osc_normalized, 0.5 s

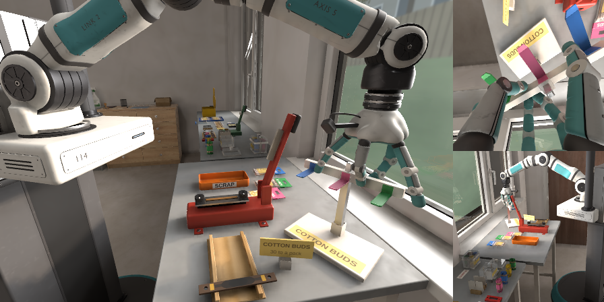R 741 108 180, 0 2 -100, 59 81 1, 14, tips 0 -16 146, 89 -29 145, 8 12 146, -8 12 146, -95 -31 143. Base. Camera 559 -365 386, -24 92 -32, 97 25 -2

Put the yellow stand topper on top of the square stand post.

[-0.003, -0.047, 0.122, 0.002, -0.016, 0.042, 0.67, 0.000, -0.010, 0.006, 0.135, -0.042, -0.088, 0.014, 0.012, -0.001, -0.006, 0.011, 0.003, -0.094, -0.036, -0.075, 0.000, 0.000, 0.000]
